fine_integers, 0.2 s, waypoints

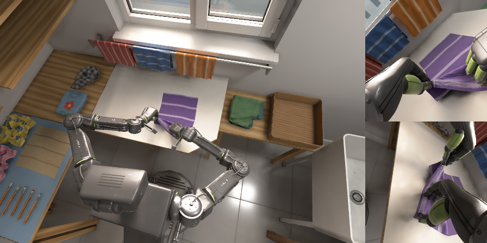R 414 -29 815, 0 2 -100, 47 88 2, 46, tips 15 16 124, 21 77 125, 4 78 125, -13 77 122, -28 79 109. L 484 111 872, 20 -3 -98, -97 16 -21, 0, tips 15 -43 124, 17 -55 126, 3 -51 126, -13 -47 121, -27 -49 109. Base. Camera 95 -231 1887, 36 16 -92, 25 -97 -7
41357,-2914,81528,-7632,-30462,-262,4609,1515,1634,12397,2062,7732,12526,403,7753,12531,-1284,7749,12156,-2801,7945,10934,48424,11053,87232,-19419,22840,-2393,0,1517,-4304,12443,1696,-5470,12625,287,-5068,12597,-1258,-4718,12139,-2737,-4922,10890,0,0,0

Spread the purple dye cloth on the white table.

41349,-2972,81113,-7631,-30452,-239,4574,1543,1671,12406,2092,7796,12515,376,7679,12542,-1281,7755,12152,-2796,7963,10932,48451,11044,87210,-19419,22842,-2390,0,1772,-6942,11166,1955,-3770,11981,457,-4196,12154,-1252,-4687,12111,-2737,-4979,10888,11,-27,-2
